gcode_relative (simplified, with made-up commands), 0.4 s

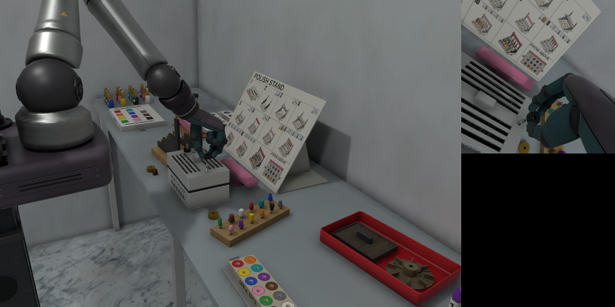R 421 50 157, 0 0 -100, 100 -5 0, 14, tips 15 31 124, 24 59 126, 6 61 125, -10 42 58, -22 41 52. Base. Camera -23 -860 599, 45 80 -40, 87 -49 1

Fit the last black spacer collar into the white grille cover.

G91 G1 X0.0 Y0.5 Z-2.7 A-0.1 B-0.1 C-0.3 S0.0
